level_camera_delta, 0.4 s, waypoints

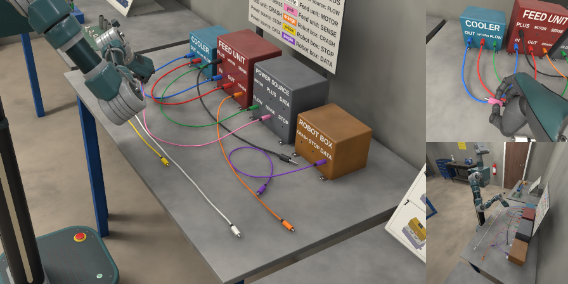R -250 913 1702, -21 90 38, 97 13 22, 1, tips 18 35 106, 21 58 107, 6 45 63, -10 42 56, -22 42 51. Base. Camera 989, 0 57 82, 100 0 0

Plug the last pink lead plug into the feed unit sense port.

R575480472498543504499t504522485i503480485m500499500r499501499l501499500 B500500500
